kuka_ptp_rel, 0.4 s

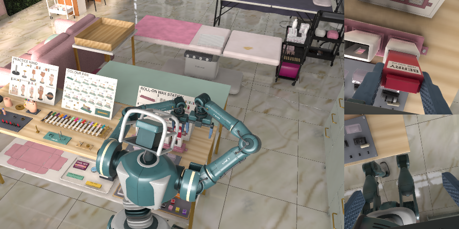R joints 152 42 -109 109 -40 100 -117, 311 -166 390, 0 0 -100, 0 -100 0, 110. L joints 95 7 -87 63 -89 95 -124, 545 9 166, 2 0 -100, 0 -100 0, 49. Torso joints 351. Base. Camera -857 -374 1466, 74 23 -63, 32 -95 4

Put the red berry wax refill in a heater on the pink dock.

L: PTP_REL {A1 -3.53, A2 0.36, A3 -1.86, A4 0.85, A5 -2.11, A6 -3.61, A7 0.37}
L: GRIP(41.5)
